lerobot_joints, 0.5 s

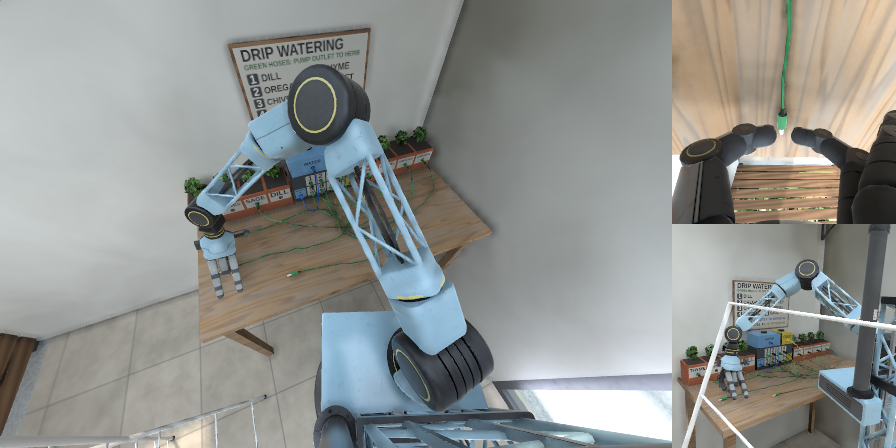R joints -26 49 42 102 -31 39 -122, 397 600 843, -14 15 -98, -92 -40 7, 17, tips 0 -21 158, 30 125 157, 0 19 160, -30 124 157. Torso joints 462. Base. Head -2 54. Camera 13 202 1605, 59 -2 -81, -3 -100 0
{"j1.pos": -25.8, "j2.pos": 49.1, "j3.pos": 42.5, "j4.pos": 101.8, "j5.pos": -31.5, "j6.pos": 39.1, "j7.pos": -122.2, "grip.pos": 11, "thumb_x.pos": 0.0, "thumb_y.pos": -21.4, "thumb_z.pos": 157.9, "index_x.pos": 30.3, "index_y.pos": 124.6, "index_z.pos": 157.1, "middle_x.pos": 0.0, "middle_y.pos": 19.0, "middle_z.pos": 160.3, "ring_x.pos": -30.3, "ring_y.pos": 124.4, "ring_z.pos": 157.3, "t1.pos": 462.4, "forward.pos": 0.0, "left.pos": 0.0, "turn_left.pos": 0.0, "pan.pos": -1.6, "tilt.pos": 53.7}

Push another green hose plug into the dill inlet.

{"j1.pos": -26.6, "j2.pos": 51.7, "j3.pos": 40.1, "j4.pos": 102.7, "j5.pos": -33.7, "j6.pos": 35.5, "j7.pos": -121.4, "grip.pos": 11, "thumb_x.pos": 0.0, "thumb_y.pos": -21.8, "thumb_z.pos": 157.8, "index_x.pos": 30.3, "index_y.pos": 124.6, "index_z.pos": 157.3, "middle_x.pos": 0.0, "middle_y.pos": 19.4, "middle_z.pos": 160.1, "ring_x.pos": -30.3, "ring_y.pos": 124.8, "ring_z.pos": 157.1, "t1.pos": 462.5, "forward.pos": 0.2, "left.pos": 0.0, "turn_left.pos": 0.0, "pan.pos": -1.6, "tilt.pos": 53.7}
